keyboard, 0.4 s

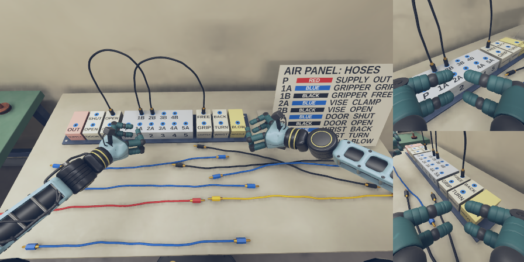R 169 525 383, -71 44 54, 60 -3 80, 15, tips 19 -16 109, 19 16 109, -19 16 109, -19 -17 109. L -196 522 376, 46 28 84, 85 11 -51, 13, tips 19 14 109, 19 -14 109, -19 -14 109, -19 14 109. Base. Head 0 54. Camera 643, 0 81 58, 100 0 0

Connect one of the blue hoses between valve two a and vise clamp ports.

R> d92 r1 s21 k7 q4 l9 L> d68 r2 s24 k6 e5 j7 x1
